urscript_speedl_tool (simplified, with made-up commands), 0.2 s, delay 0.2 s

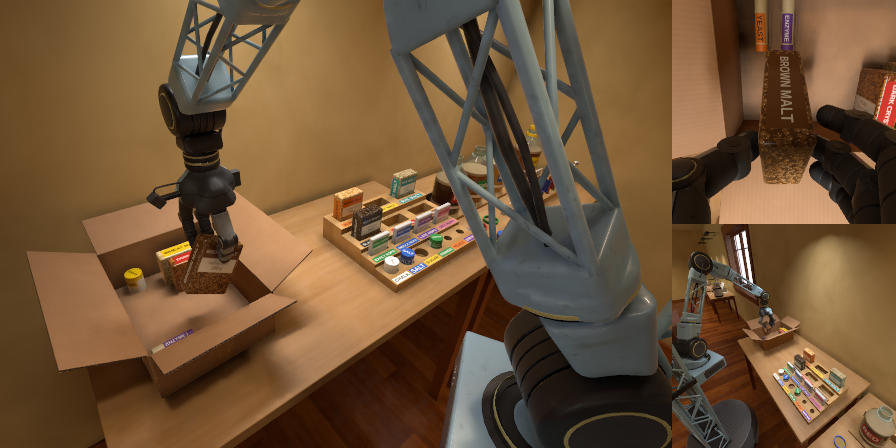R -221 442 587, 1 100 0, -65 0 76, 35, tips 0 -30 176, 30 38 178, 0 27 180, -30 38 178. Base. Camera 667, 3 54 84, 100 -5 0

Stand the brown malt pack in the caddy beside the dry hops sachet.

speedl(in_tool([-0.160, 0.002, -0.220, -0.01, -0.06, 0.00]), a=5)
rq_move(222)
set_thumb([0.000, 0.000, 0.000])
set_index([0.000, 0.000, 0.000])
set_middle([0.000, 0.000, 0.000])
set_ring([0.000, 0.000, 0.000])
set_base([0.000, 0.000, 0.00])
